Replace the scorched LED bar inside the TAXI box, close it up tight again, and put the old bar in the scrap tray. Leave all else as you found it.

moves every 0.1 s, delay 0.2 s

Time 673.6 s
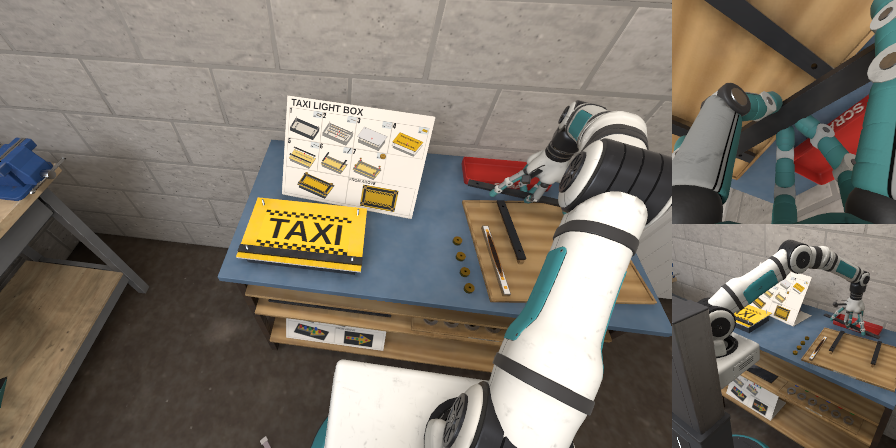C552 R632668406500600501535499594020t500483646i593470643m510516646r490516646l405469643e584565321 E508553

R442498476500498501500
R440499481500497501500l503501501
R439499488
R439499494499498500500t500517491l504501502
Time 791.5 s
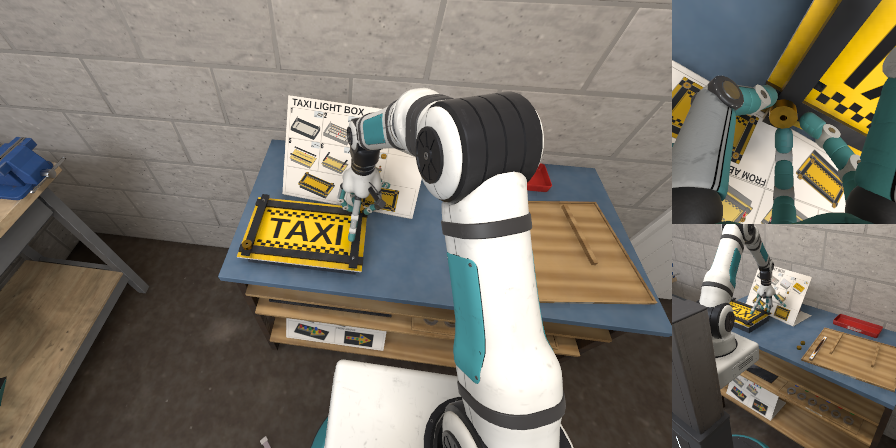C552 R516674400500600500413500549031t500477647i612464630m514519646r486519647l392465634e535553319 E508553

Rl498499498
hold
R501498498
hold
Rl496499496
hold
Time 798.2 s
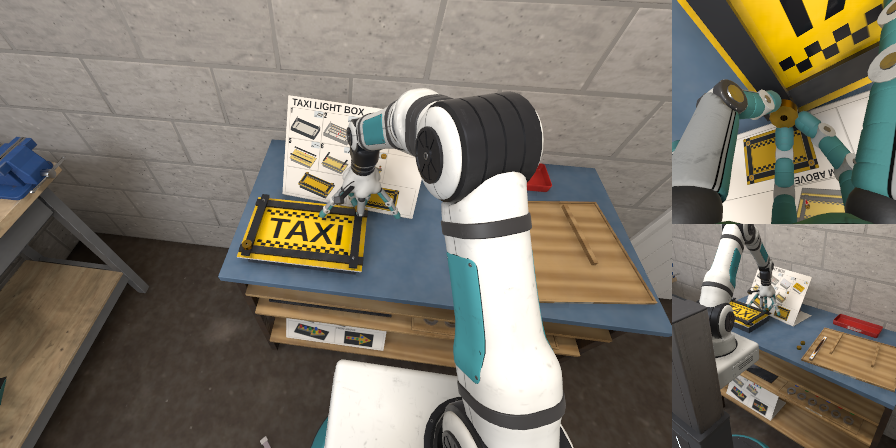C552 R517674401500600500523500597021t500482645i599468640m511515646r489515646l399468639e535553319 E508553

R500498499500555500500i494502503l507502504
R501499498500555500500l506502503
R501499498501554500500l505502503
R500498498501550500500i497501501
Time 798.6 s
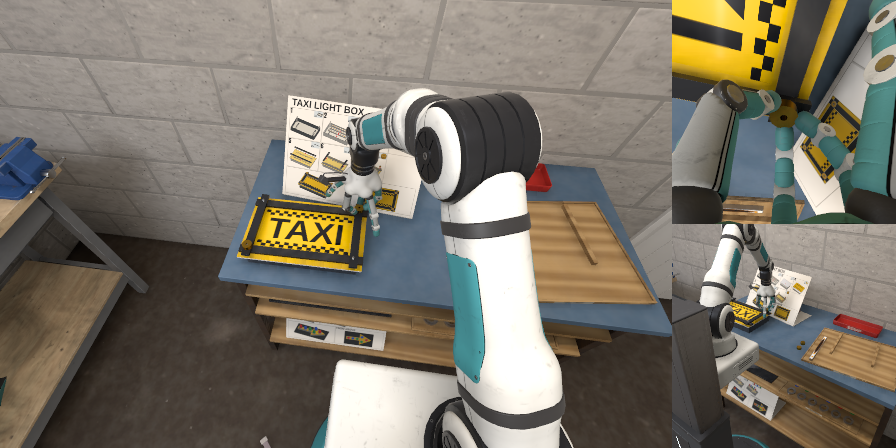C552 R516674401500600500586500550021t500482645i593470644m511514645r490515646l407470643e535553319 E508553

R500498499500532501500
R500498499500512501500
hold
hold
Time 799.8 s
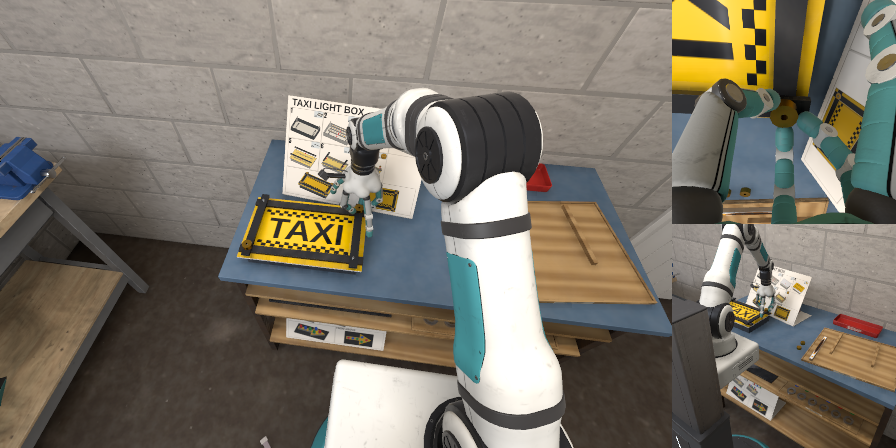C552 R516674401500600500574500567025t500480646i590471645m512516646r488517646l410471645e535553319 E508553

R501499498500451500500t500499500
R501499498500451500500
R501499499500451500500t500499501i510497495r499501501l490497495
R501499499500451500500i513496493m500501501l487495492
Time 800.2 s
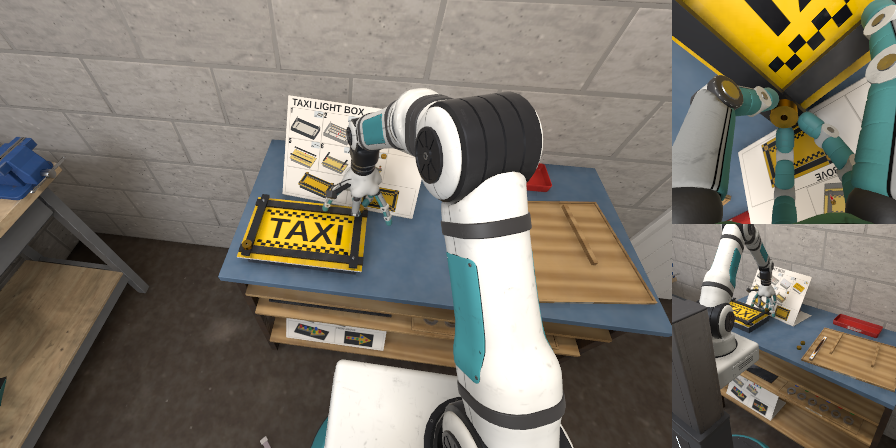C552 R516674400500600500511500599027t500479645i590471645m513517646r488518645l410471645e535553319 E508553

R501499499500451500500i512496492r499501501l488496492
R501499499500451500500t500499501i511496492l489496492
R500499499500451500500i510497492m500501500r499500500l490497492
R500499499500454500500i508497494l492497494
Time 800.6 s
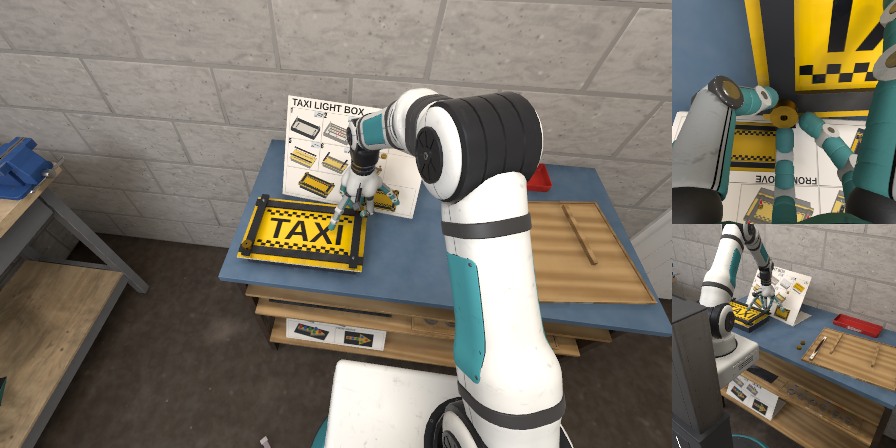C552 R517674401500600500442500581029t500478646i604466636m513518646r487519646l396466637e535553319 E508553

R501499499500471500500i505498496l495498496
hold
Rl499500499
hold
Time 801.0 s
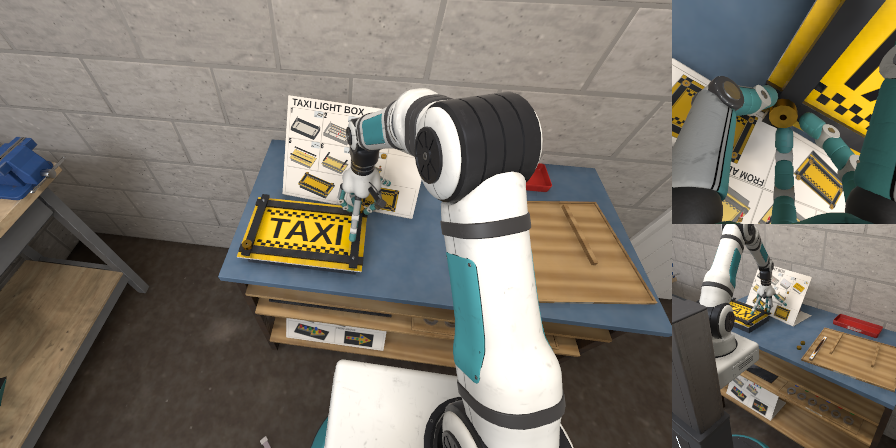C552 R516674401500600500413500549030t500477647i612463630m513519646r487519646l388463630e535553319 E508553

Rt500502500m500499500r500499500l499500499
Rt500505500m498496500r502496500
R500498499t500505500
R500498499501502500500t500505500m497496500r503496500
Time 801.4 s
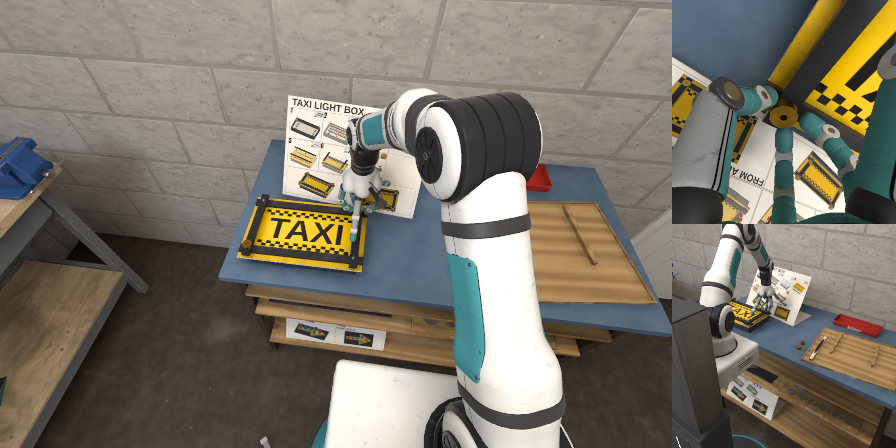C552 R517674401500600500413500549027t500479647i613463629m513518646r487518646l389464631e535553319 E508553

R501498499501504500500t500503498m499499499r501499499
R501498498500510500500t500509495i498501502m496495497r504495497l500499500
R501498499500518501500t500514492i495502504m493491494r507491494l503501503
R500498499500533501500t500515492i493502506m492490493r508489493l506502505
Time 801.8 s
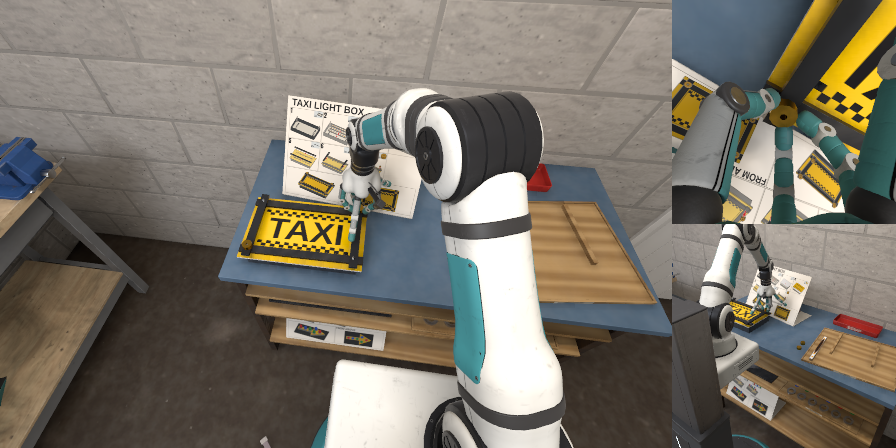C552 R516674400500600500417500556023t500482647i612463630m512515646r488516647l389464631e535552318 E508553

R501498499500544500500i494502505r507488493l507503506
R501498499500538500500i494502505l506502505
R501498499500526500500i494502505m491491494l506502504
R501498499500519500500i494502504l504501503
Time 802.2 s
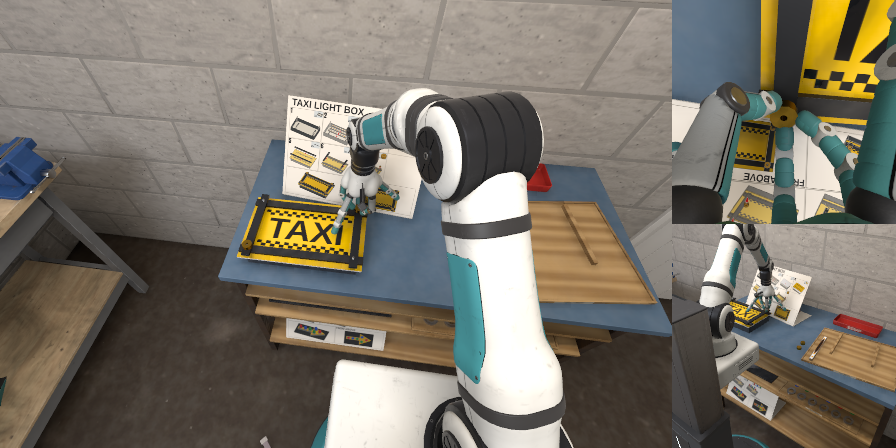C552 R516674400500600500456500590021t500483646i605466636m512514646r489516646l396466637e535552318 E508553

R501498499500517500500
R501498499501517500500l503501502
R501498499501517500500i496501502l501500501
R501498499500517500500t500512494i495502503m492493495r506489494
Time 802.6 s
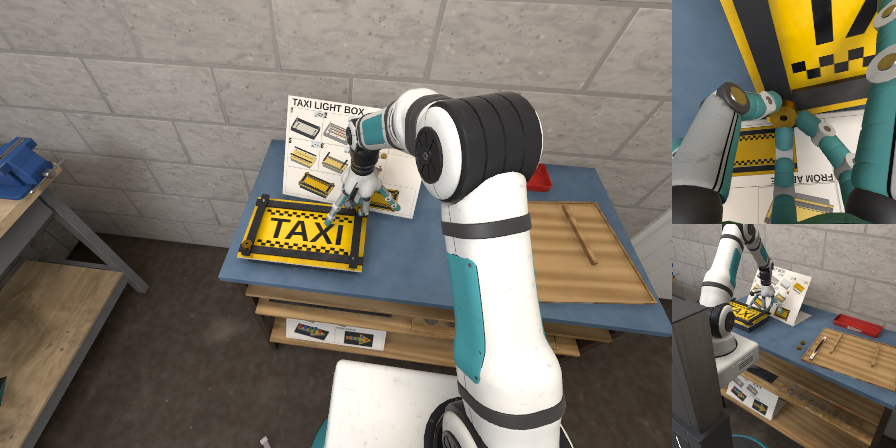C552 R516674400500600500482500598021t500483646i598468641m511514646r489516646l400468640e535552318 E508553

R501498499500518501500t500511494i495502503l501500500
R501498499500518501500i495501502l501500500
R501499499500493500500l501501501
R501499499500486499500i497501501l504502502
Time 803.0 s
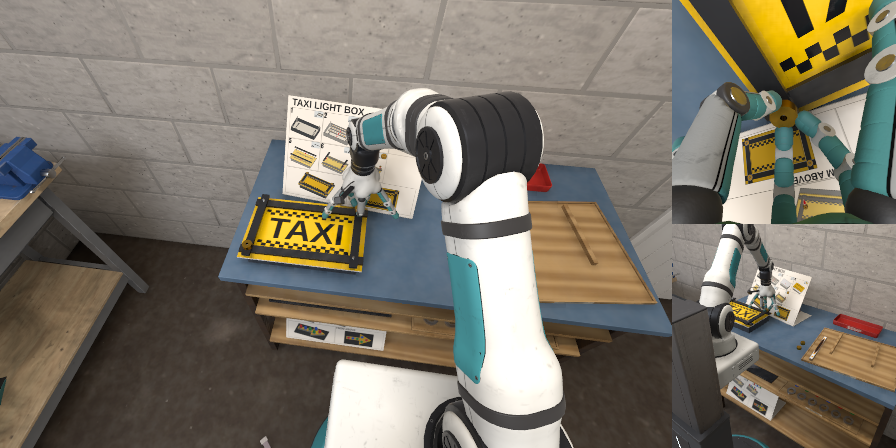C552 R516674400500600500508500600021t500483646i593470644m511515646r489516646l402468641e535552318 E508553

Ri498501501r507490494l503501502
Rl501500500
Rl502500501
R501499499500499500500t500507497m496496497r504495497l501500501
R502498499500497500500t500501500i501500500m500499500r500499500l500501500
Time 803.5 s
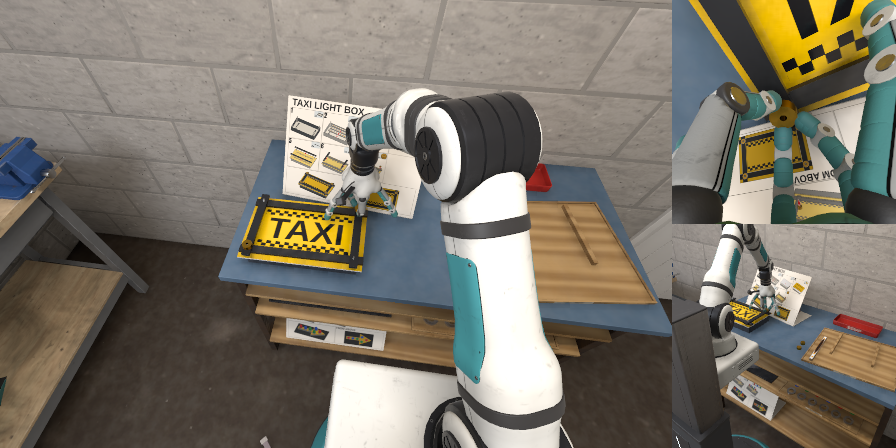C552 R516674400501600500496500600021t500483646i589471645m510515646r488515646l405469643e535553319 E508553

R502498499500488500500t500499500m500501500r500501500
R502499499500472500500m500501500r500501500
R502499499500460500500t500500499m500501499r499501499l499499500
R501499498500456500500t500499499m501500499
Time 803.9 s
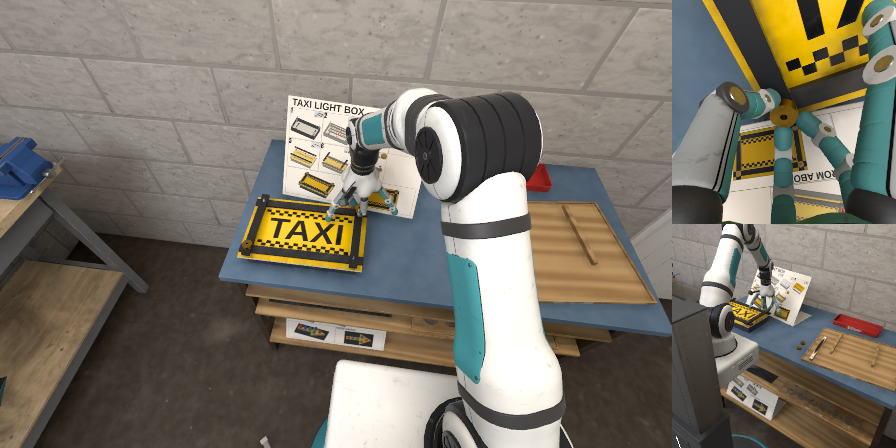C552 R517674401501600500476500597024t500481647i590471645m511517647r487516647l405470643e535553319 E508553

R501499498500456500500t500497499m502502499r498502500
R500499499500456500500t500497500m502502500l501500500
R501498499500464500500m502501500
R501498499500481500500i510497494m501500500r500501500l497499498
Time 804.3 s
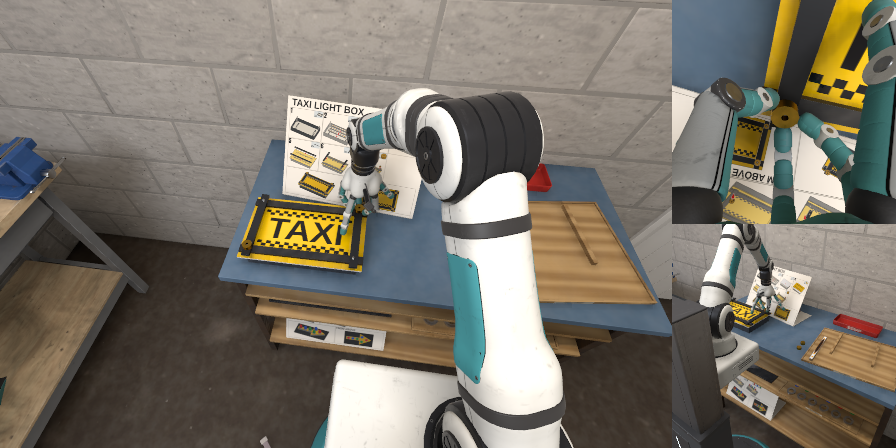C552 R517674400501600500422500562029t500478646i590471645m513519646r486518646l405469643e535552319 E508553

R501499499500494500500t500499500i516495490l488496492
Ri517494488m500500501l487496491
Ri512496491l485495488
Rt500503500i509497493m499499500r502498500l488496490
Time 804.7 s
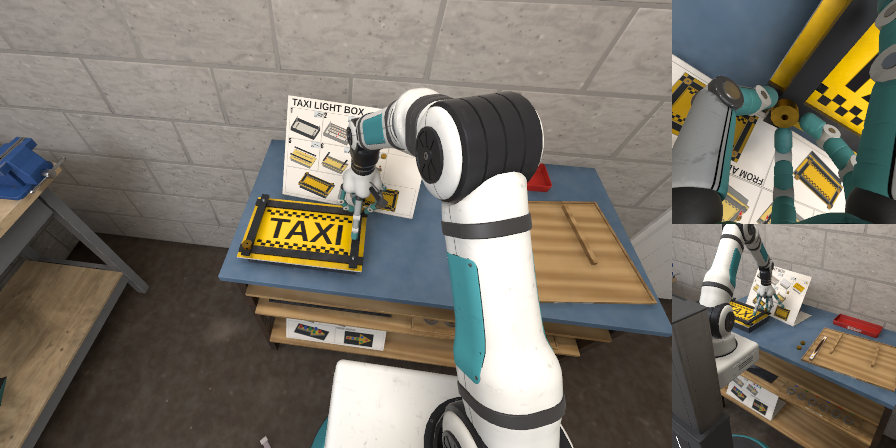C552 R517674401501600500412501548031t500477646i604466636m514519646r486519646l399467639e535553319 E508553

R500499499500501500500t500504500m497496500r503497500
R500499499500502500500t500504500m497496500r503497500
R500499499500503500500t500504500m497496500r503496500
R501499498500506500500t500502499m499498499r501499499
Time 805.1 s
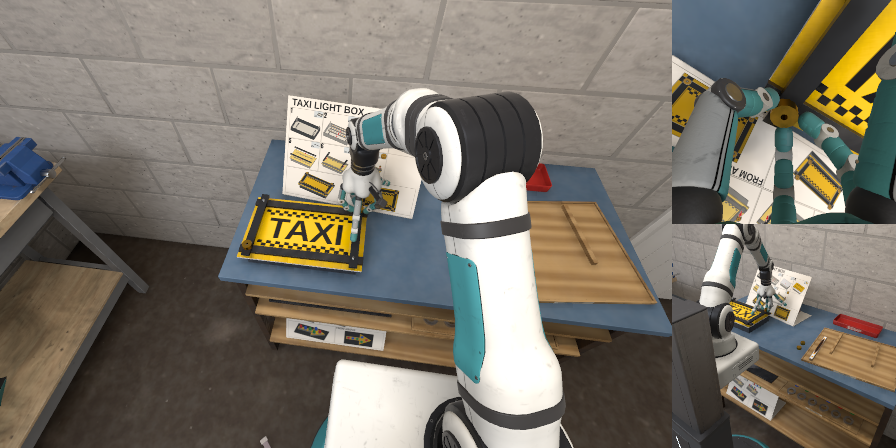C552 R517674401501600500413501549024t500480646i612464630m512516647r488516647l388464630e535553319 E508553

R501499498500512500500t500507496i499500501m496495496r503495497l502501502
R500499499500524500500t500511493i496501504m494492494r506492494l505502505
R500499499501539500500t500511494i493502506m493492494r506490494l508503507
R501498499501550501500t500511494i493502506l507502506
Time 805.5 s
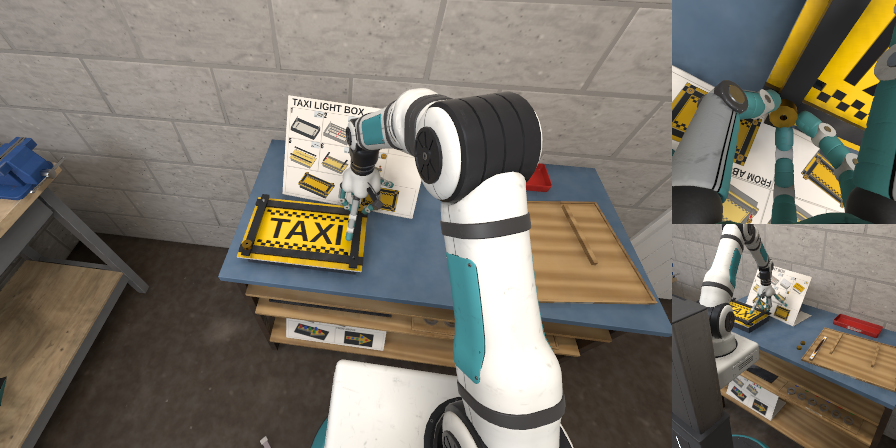C552 R516674400501600500424501565021t500482646i610464632m511515646r489516646l389464631e535553319 E508553

R501498499501554501500t500512493i493502505m493492494r506490494l506502505
R501498499500554500500i495502504l505502504
R501498499500554500500l504501503
R501498499500555500500i496501503
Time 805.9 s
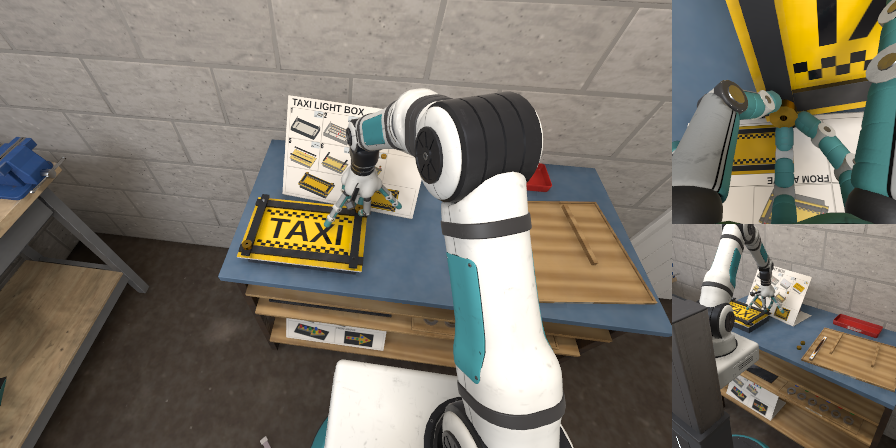C552 R516674400501600500491500600021t500483645i602467639m511515646r489516646l397467638e535553319 E508553

R501498498501555500500i498501501l502500501
R501498498501554500500
R501498499501554501500
R501498499500554501500m492491494r505489494l502501501
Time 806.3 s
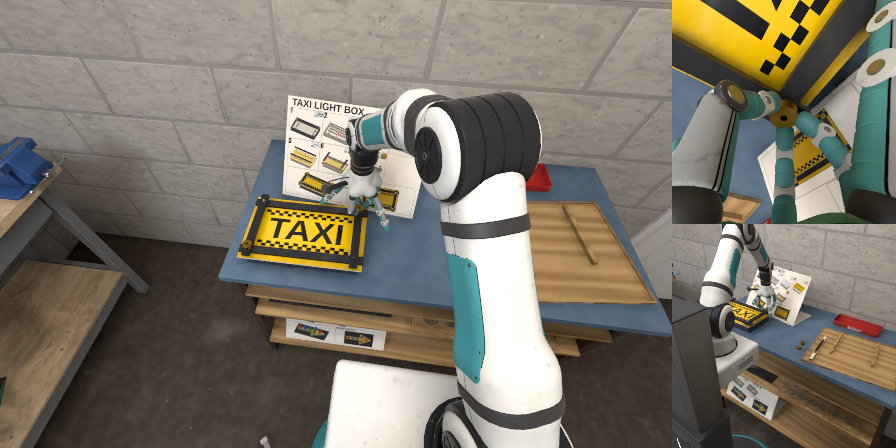C552 R516674400501600500565499576021t500483645i597469642m511515646r490516646l401467640e535553318 E508553

R501498498500554500500l503501502
R501498498500545500500l504501502
R501498498500524500500
hold
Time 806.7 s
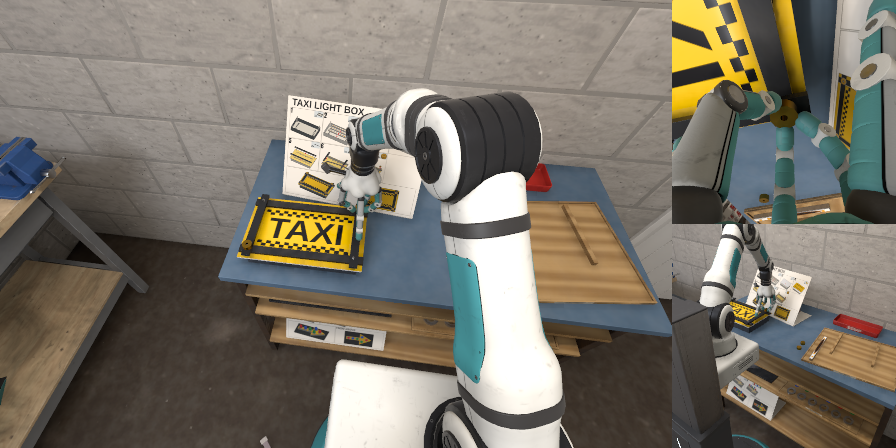C552 R516674400500600500599500511021t500483645i595470643m511515646r490516646l404468642e535553318 E508553

Rr505489494l503501502
hold
R501498498500498500500t500506497i503499498m496495497r503494497l502501501
R501498498500497500500t500501500i501500500m500499500r500499500l499500499
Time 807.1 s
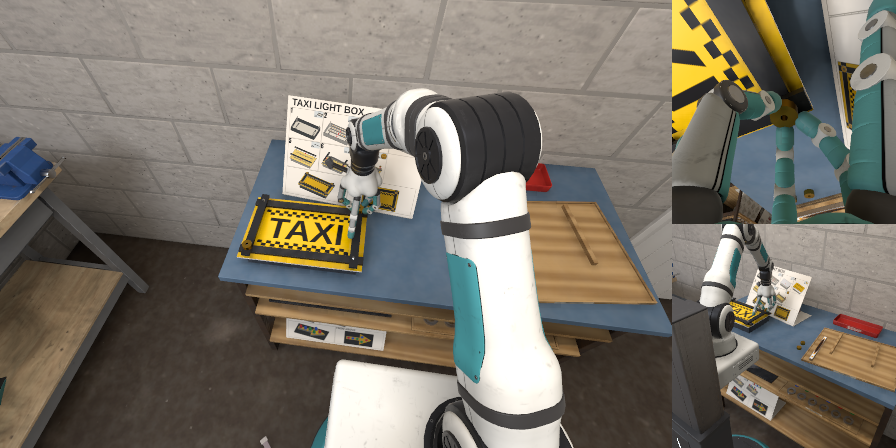C552 R516674400500600500600500504021t500483645i595470643m511515646r490516646l407469644e535553319 E508553

R501497498500487500500t500499500m500501500r500501500
R500498498500469500500m500501500r499501500
R500499499500456500500t500500499
R501499499500451500500t500499499i499500500m501500499r499501499
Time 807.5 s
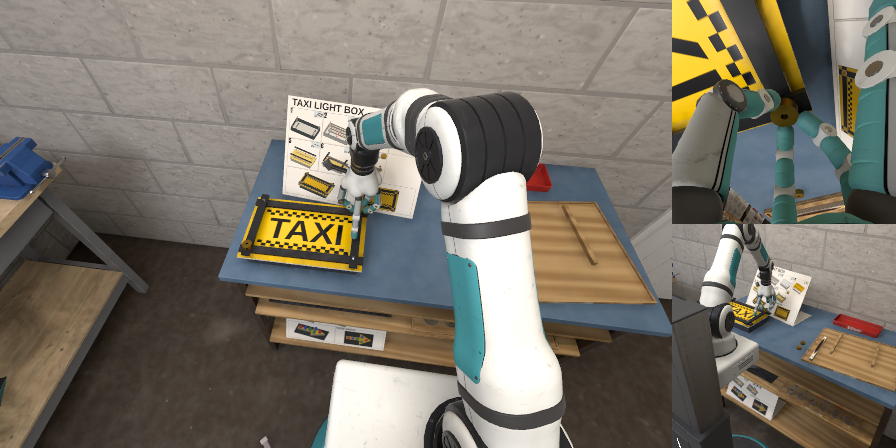C552 R516674400501600500596499526024t500481646i595470643m512517646r489517646l406469643e535552318 E508553

R501499499500451500500t500498500i503499498r499501499l496499498
R501499499500451500500i502499499m501501499
R501499499500451500500i503499498l497499498
R501499499500451500500i504499497r500501501l496498497
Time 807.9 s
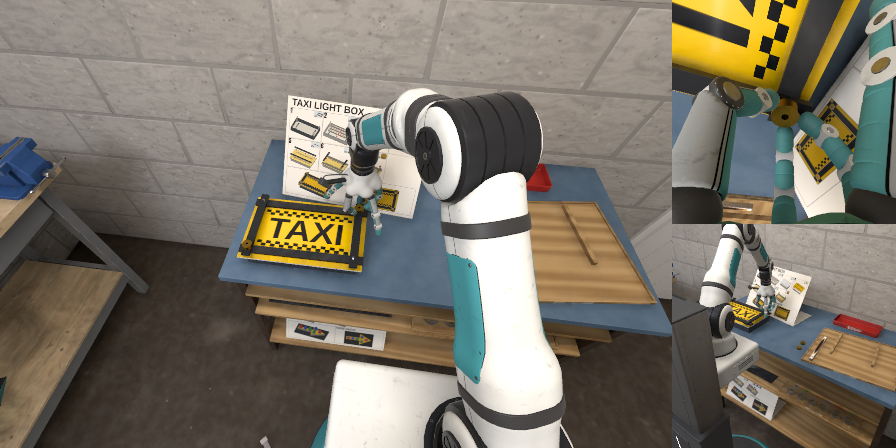C552 R516674400501600500555499584027t500479645i597469642m513517645r488518645l403469641e535552318 E508553

R501499499500451500500t500499501i506498495m500501501r499501501l491497494
R501498499500450500500t500498501i513495490l489496492
R501498499500450500500t500498501i512496491m500501501l490497492
R500499499500451500500
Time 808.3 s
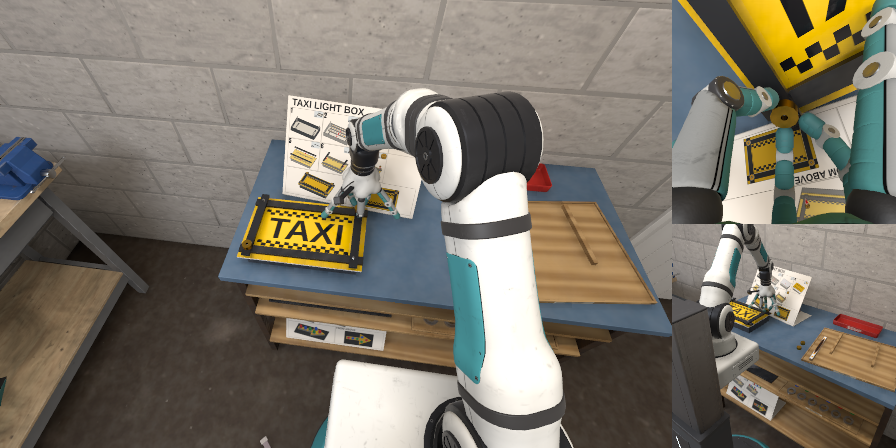C552 R516674400500600500485500599029t500478646i600468640m513519646r487519646l394465635e535552318 E508553

R500499499499451500500
R501499499499451500500i504498496l496499496
R501499499500460500500i504498496
R501499499500479500500
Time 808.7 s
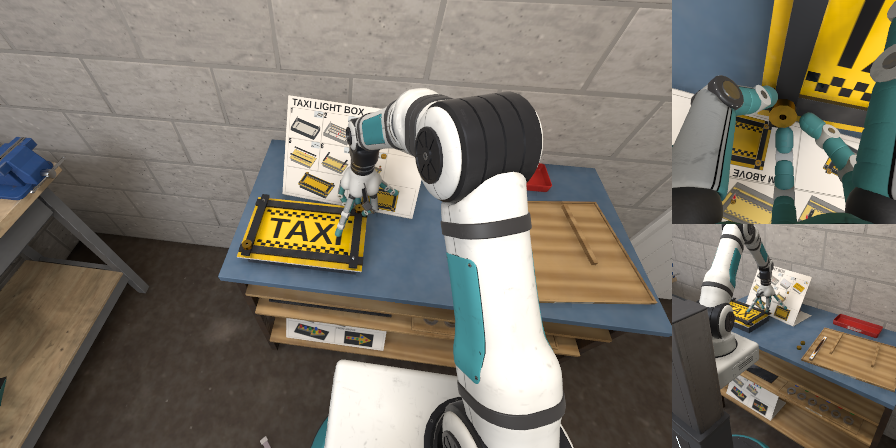C552 R516674401500600500423500563030t500477646i609465633m513519646r487519646l391464633e535553319 E508553

Ri504499496l498499498
hold
hold
R501499498t500503500i503499497m499498500r501498500l496499496
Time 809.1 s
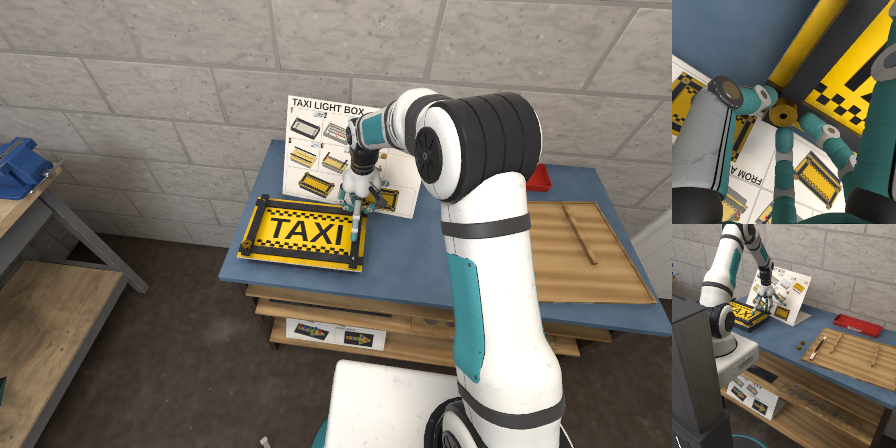C552 R516674401500600500412500548030t500477646i610464632m513519646r487519646l391464633e535553319 E508553

R501499498501501500500t500505500m498496500r502497500
R501499499501502500500t500505500m498496500r502496500
R501499499500504500500t500504500m497496500r502496500
R501499499500510500500t500502499m499499499r501499499
R501499499500518500500t500507496i501500499m497496497r503496497l498499498
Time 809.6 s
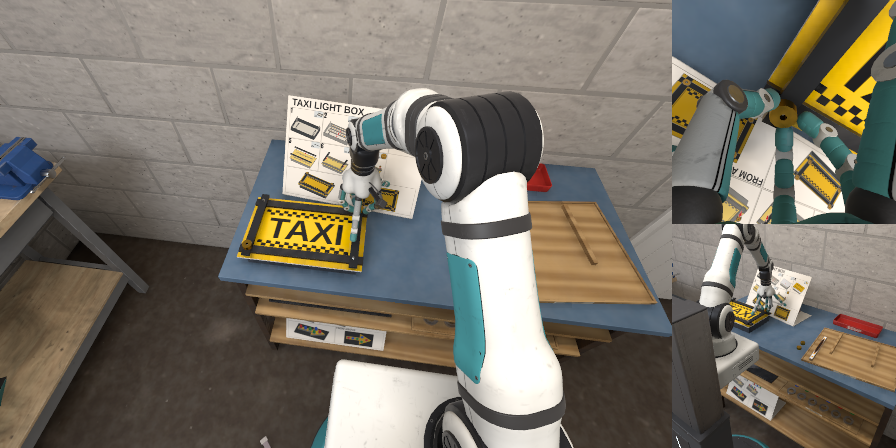C552 R516674400500600500413500550024t500481647i610464632m512516647r488517647l391465633e535552319 E508553

R501499499500532500500t500511493i498501502m494493494r505492494l501500501
R501499499500545500500t500514492i495502504m492490494r506489494l504501504
R501498499501551500500i494502505m492490494r506489494l506502505
R501498499501552500500i494502505l506502504
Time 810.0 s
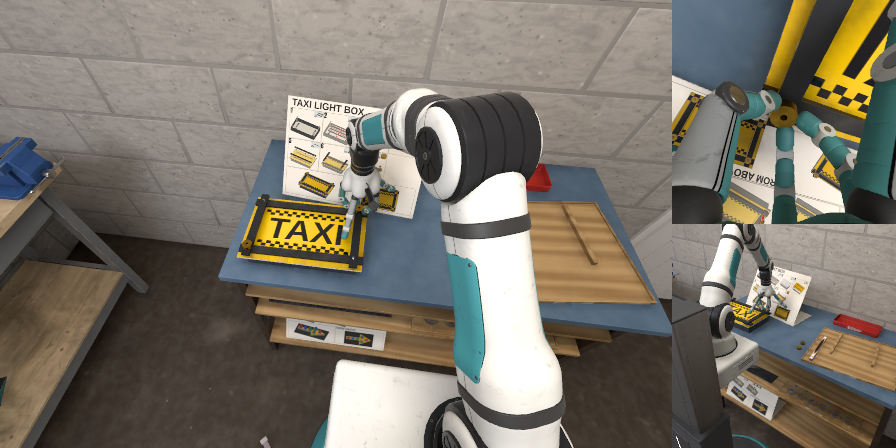C552 R517674400501600500437501577021t500483646i608465634m511515646r490516646l392465634e535553319 E508553

R501498499501552501500i494502505l505502504
R501498499500552501500i496501503l504502503
R501498498500552500500l505502503
R501498498500552500500r505489494l502501501
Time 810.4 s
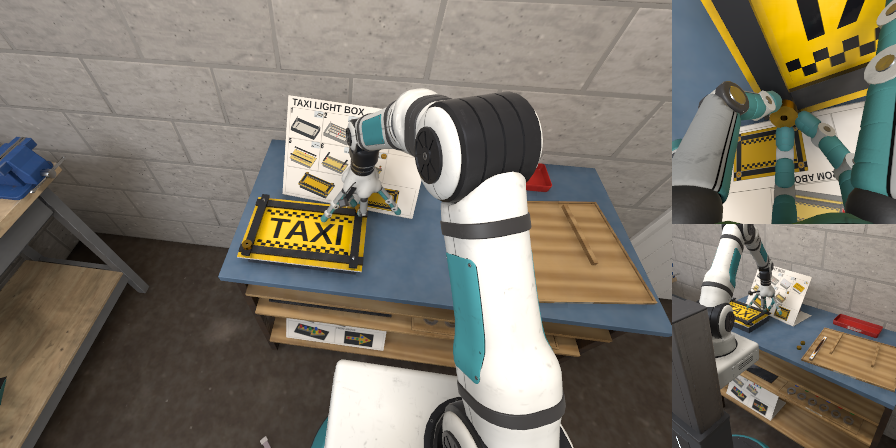C552 R517674400500600500508500600021t500483646i601467639m511515646r490516646l399467639e535553318 E508553

R501498498501552500500l502500501
R501498498500552500500l504501502
R501498498500551500500
R501498498500551500500
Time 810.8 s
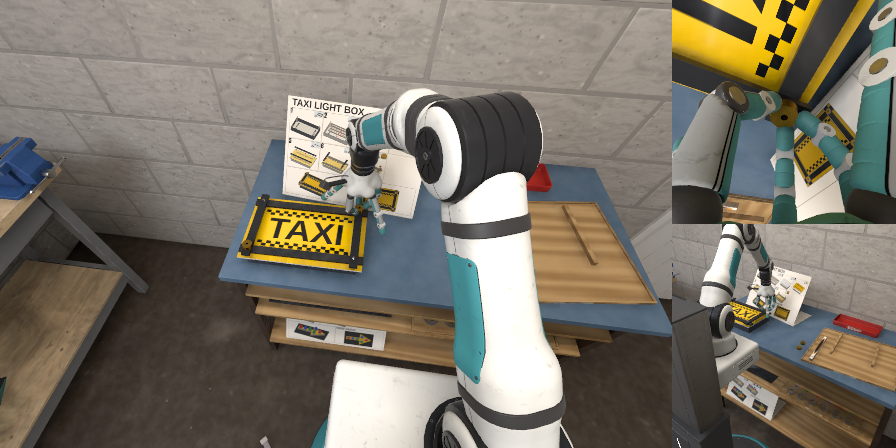C552 R516674400501600500575499566021t500483646i600468640m511515646r490516646l402468641e535553318 E508553

R501498498501542500500l503501502
R501498498500523500500
R501498498
hold
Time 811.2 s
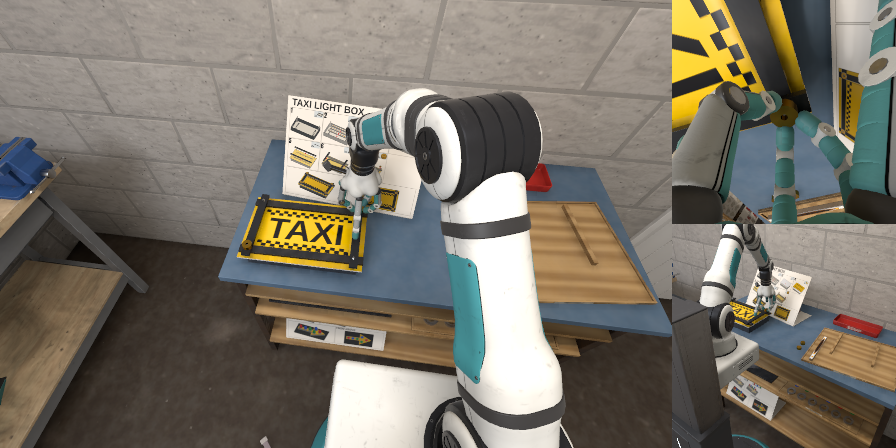C552 R516674400501600500600499506021t500483646i600468640m511515646r490516646l407470644e535553318 E508553

hold
R501498498500497500500t500507496m495495496r502494497
R501498498500492500500t500501500m500499500r500499500
R501498498500476500500t500499500m501500500r500501500
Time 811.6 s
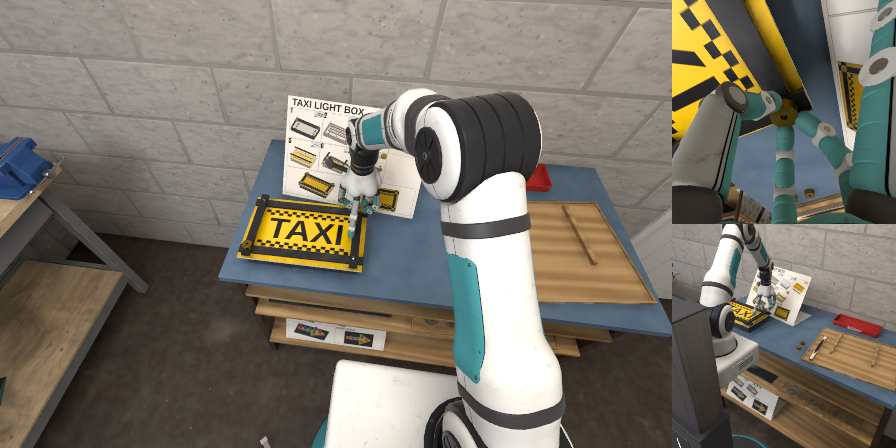C552 R516674400501600500600499504021t500483646i600468640m511515646r490516646l408470645e535553319 E508553

R501498498500460500500m501500500r500501500
R501499498500452500500t500500499m501500499
R501499499500451500500t500500499m500500499r499501499
R501499499500451500500t500498499m501501499r499502499
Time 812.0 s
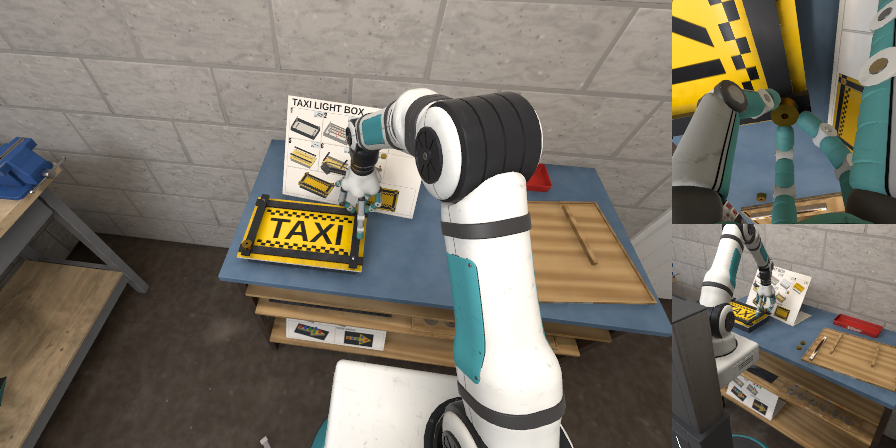C552 R517674400501600500590499544024t500480646i600468640m513516647r489517646l408470645e535552318 E508553

R501499499500450500500t500498500m501501500r499502500
R501499499500450500500m501501500r500501500
R500499499500451500500t500499500i503499498r500500501l495498497
R500499499499451500500t500498501i506498495r499500501l489496493
